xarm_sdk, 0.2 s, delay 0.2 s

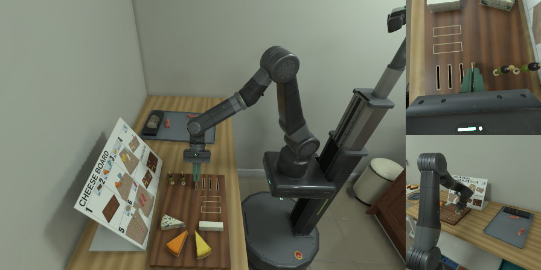R 540 177 60, 0 52 -85, 100 -1 0, 3. Base. Camera 516 774 782, 0 -78 -63, -100 -2 2
arm.set_servo_cartesian([540.2, 177.4, 59.6, -180.0, -31.3, 89.5])
arm.set_gripper_position(22)
base.move(0.0, 0.0, 0.0)

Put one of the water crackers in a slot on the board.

arm.set_servo_cartesian([540.3, 177.4, 57.3, -180.0, -31.3, 89.5])
arm.set_gripper_position(130)
